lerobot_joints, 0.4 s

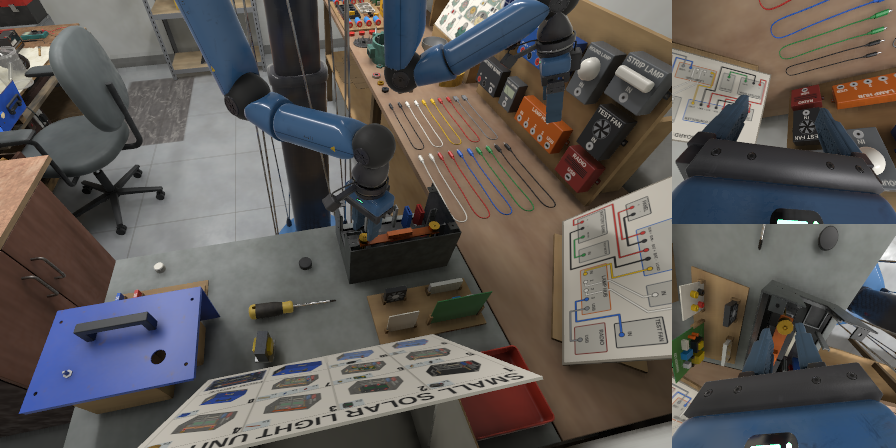R joints -41 14 85 0 -99 -80, 417 74 157, 0 0 -100, -86 -51 0, 33. L joints 60 0 131 0 -108 0, 271 549 316, 19 32 -93, -87 50 0, 94. Torso joints 845. Base. Camera 861 -78 726, -63 12 -76, 20 98 -1
{"right_j1.pos": -40.7, "right_j2.pos": 14.2, "right_j3.pos": 84.9, "right_j4.pos": 0.0, "right_j5.pos": -99.2, "right_j6.pos": -79.8, "right_grip.pos": 35, "left_j1.pos": 60.4, "left_j2.pos": -0.4, "left_j3.pos": 130.7, "left_j4.pos": 0.2, "left_j5.pos": -108.2, "left_j6.pos": -0.4, "left_grip.pos": 100, "t1.pos": 845.0, "forward.pos": 0.0, "left.pos": 0.0, "turn_left.pos": 0.0}

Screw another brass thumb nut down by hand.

{"right_j1.pos": -40.8, "right_j2.pos": 14.3, "right_j3.pos": 79.2, "right_j4.pos": -0.2, "right_j5.pos": -93.7, "right_j6.pos": -120.0, "right_grip.pos": 35, "left_j1.pos": 60.4, "left_j2.pos": -0.4, "left_j3.pos": 130.6, "left_j4.pos": 0.2, "left_j5.pos": -108.2, "left_j6.pos": -0.4, "left_grip.pos": 100, "t1.pos": 845.0, "forward.pos": 0.0, "left.pos": -0.1, "turn_left.pos": 0.0}
